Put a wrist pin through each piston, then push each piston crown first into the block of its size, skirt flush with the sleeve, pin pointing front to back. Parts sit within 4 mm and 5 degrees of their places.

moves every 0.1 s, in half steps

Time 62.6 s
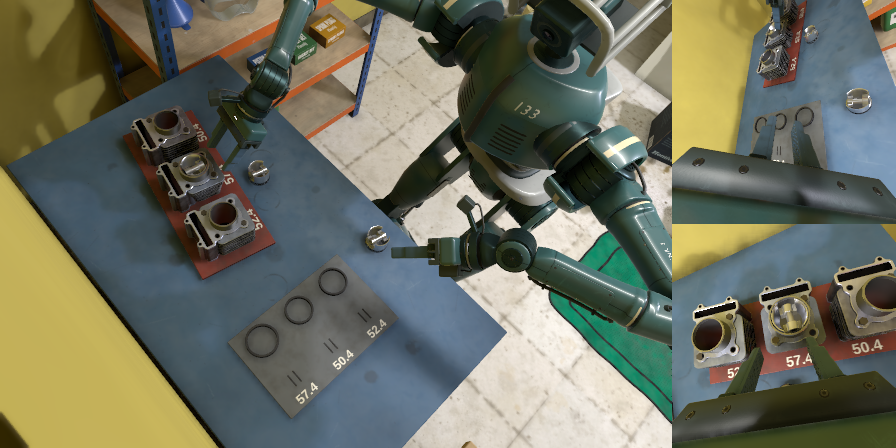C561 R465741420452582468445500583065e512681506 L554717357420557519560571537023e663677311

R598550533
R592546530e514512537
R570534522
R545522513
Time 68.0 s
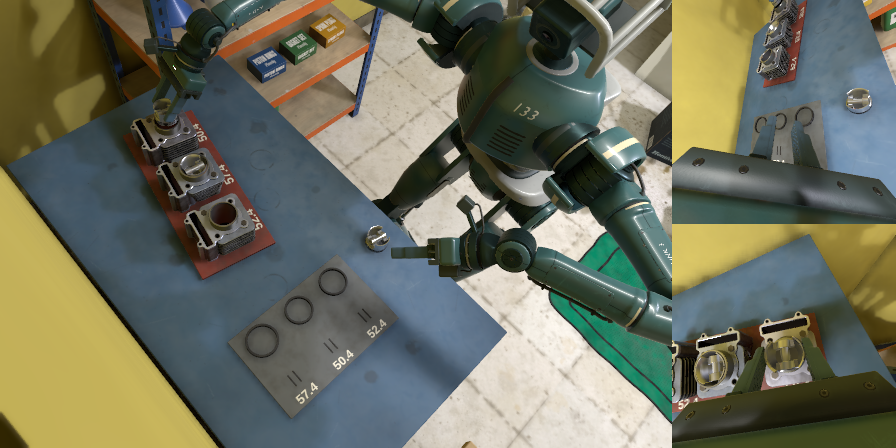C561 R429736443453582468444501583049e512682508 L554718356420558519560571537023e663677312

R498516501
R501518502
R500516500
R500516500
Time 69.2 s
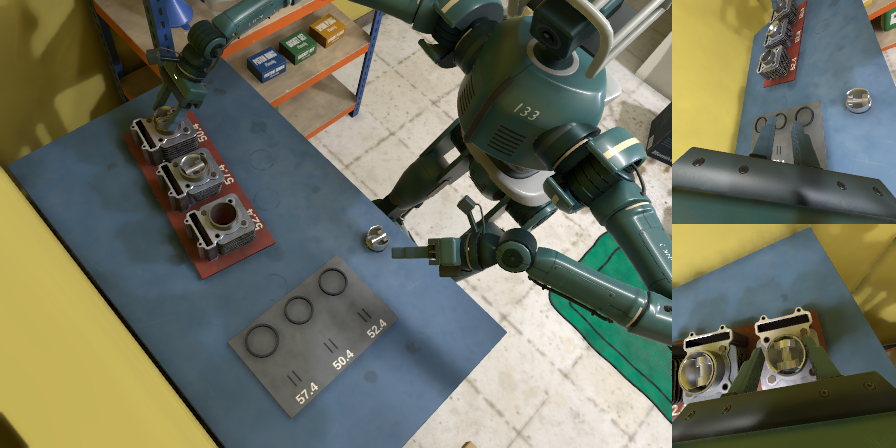C561 R428741443452582467444500583057e512685508 L554717356420557519560571537023e663677312

R500492503
R498476501
R500466500
R500468500502502499500
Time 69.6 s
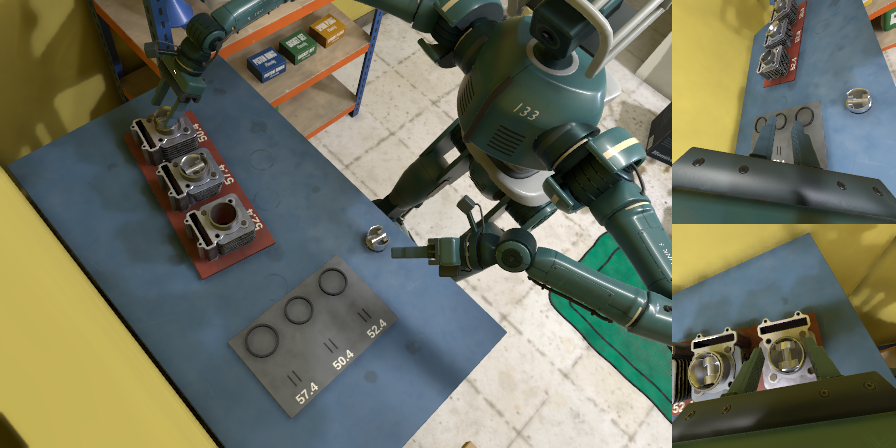C561 R428737443452582467444500583057e512683508 L554717357420557519560571537023e663677312

R500480500
hold
hold
R500502500500500500485
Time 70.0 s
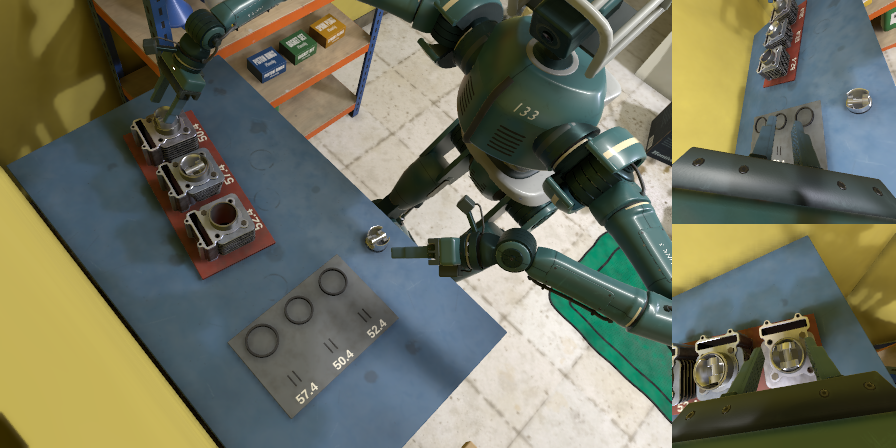C561 R428735443452582468445500583057e512682508 L554717357420557519560571537023e663677312

hold
R500500500
hold
R500500500
R500506500
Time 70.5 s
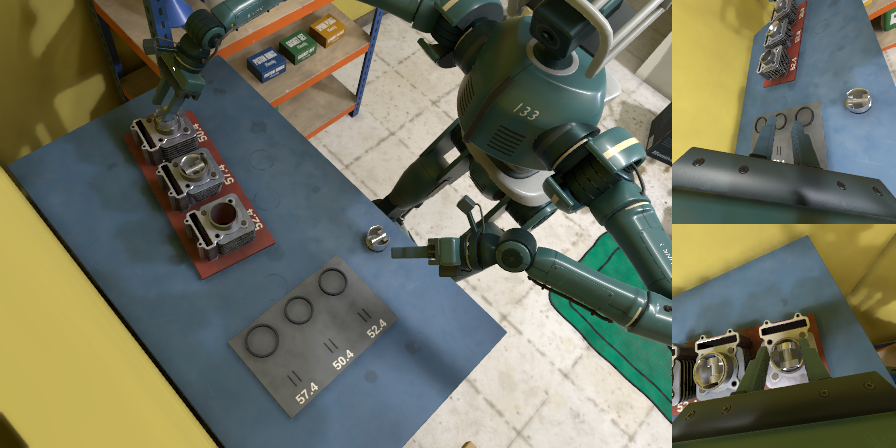C561 R428735443452582468445500583042e512682508 L554717357420557519560571537023e663677312

R500512500
R500514500
R500512500
R500512500
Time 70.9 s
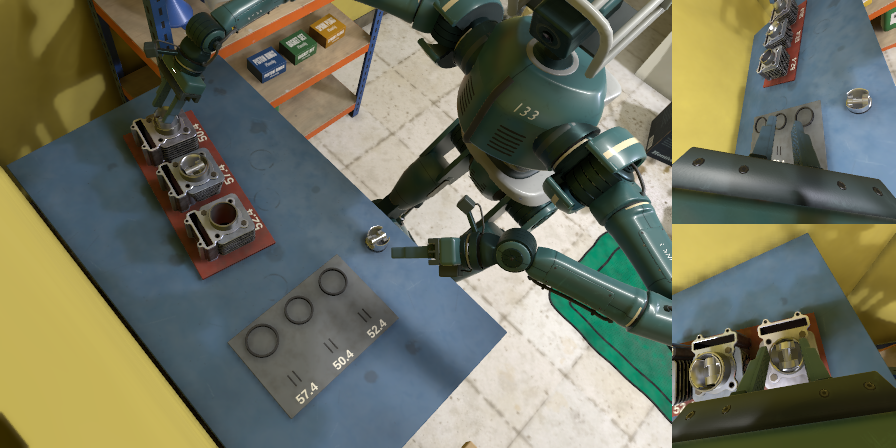C561 R428737443452582468445500583042e512683508 L554717357420557519560571537023e663677312

R500516500
R500516500
R500508500
R500508500e498498497
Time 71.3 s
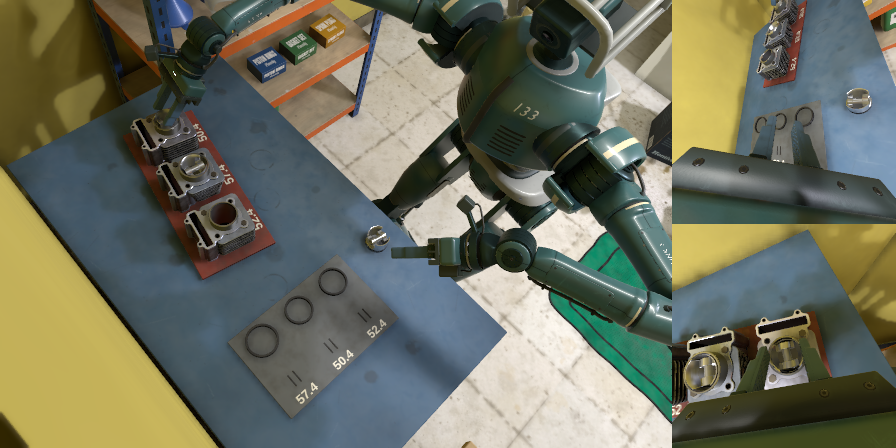C561 R428739443452582468445500583042e512684508 L554717357420557519560571537023e663677312

R500512500e498498497
R500514500e502500499
R500514500
hold
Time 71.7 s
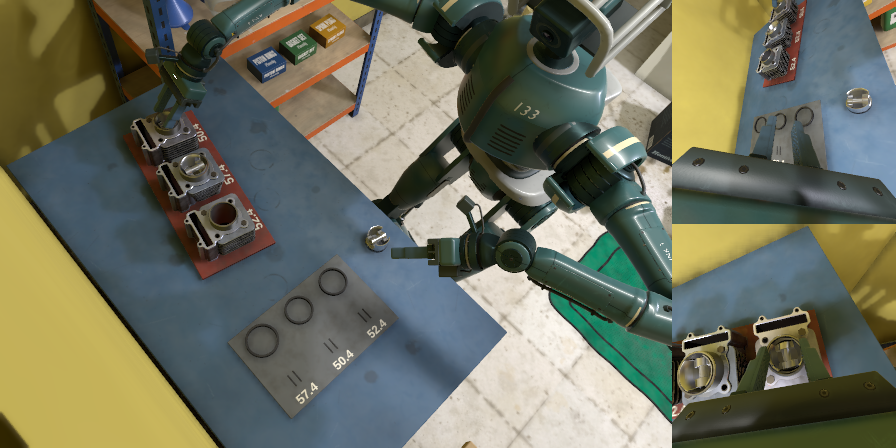C561 R428741443452582469445500583042e512684508 L554718356420558519560571537023e663677312

R500504500
hold
R500506500
hold
hold
